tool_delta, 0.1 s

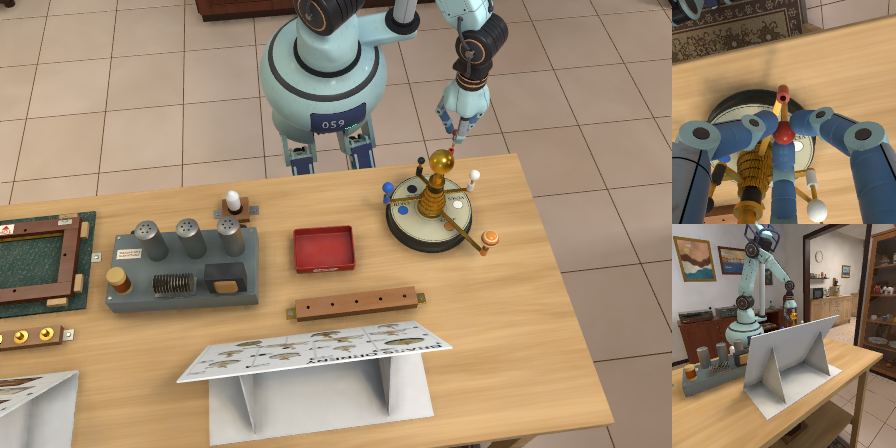R 260 973 833, 0 100 0, 82 0 -57, 12, tips 0 -14 146, 12 7 146, -13 7 146. Base. Camera 1128, 0 85 52, 100 0 0

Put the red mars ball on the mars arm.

R500500500500500500488t500512494i486492492m515492492
